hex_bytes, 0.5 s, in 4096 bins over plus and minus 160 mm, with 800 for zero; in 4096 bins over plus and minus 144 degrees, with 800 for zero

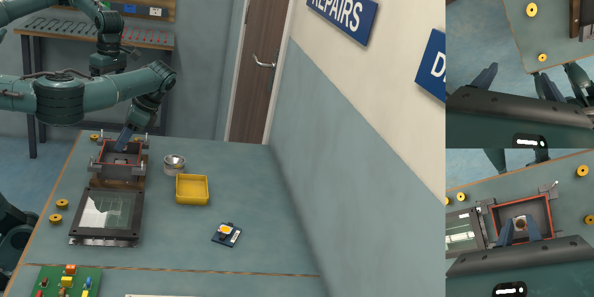R -193 535 1016, -43 90 -4, -9 1 100, 27. L -280 496 1253, 0 100 -1, -46 -1 -89, 88. Base. Camera 623, 6 45 89, 99 -13 0

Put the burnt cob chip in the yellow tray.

6156E258277F7B495EC66800800800800800800340800800800
